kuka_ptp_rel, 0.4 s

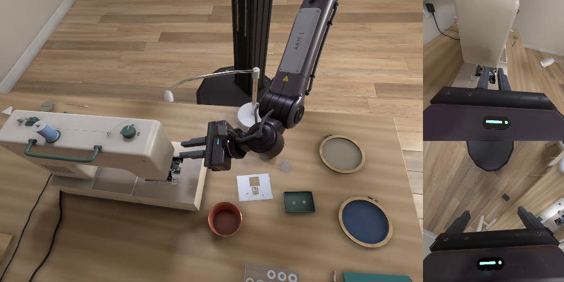R joints 160 6 -128 114 -33 53 -158, 376 5 1128, 0 0 -100, 0 100 0, 110. L joints 61 78 -96 57 10 61 -97, 558 529 936, 66 -65 -38, -66 -74 12, 19. Torso joints 735. Camera 622 834 1470, -21 -46 -86, -81 58 -11

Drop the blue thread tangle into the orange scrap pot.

R: PTP_REL {A1 0.07, A2 0.01, A3 0.14, A4 0.09, A5 -0.03, A6 -0.02, A7 0.14}
L: PTP_REL {A1 5.97, A2 -10.09, A3 -10.20, A4 -11.83, A5 -7.42, A6 -1.90, A7 -9.25}
